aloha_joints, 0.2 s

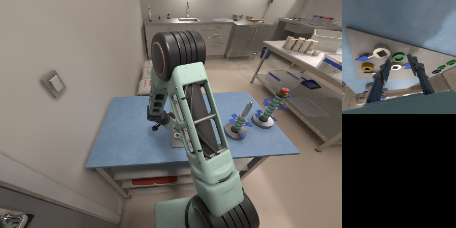R joints -16 38 4 118 -69 40 141, 507 -2 41, 28 -50 -82, 87 49 0, 54. Torso joints 340. Base. Camera 0 123 679, 70 -10 -71, -15 -99 0
[-0.275, 0.667, 0.068, 2.063, -1.213, 0.690, 2.455, 0.39, 0.340, 0.000, 0.000, 0.000]

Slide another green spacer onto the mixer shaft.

[-0.274, 0.683, 0.058, 2.057, -1.229, 0.678, 2.468, 0.39, 0.340, 0.000, 0.000, 0.000]
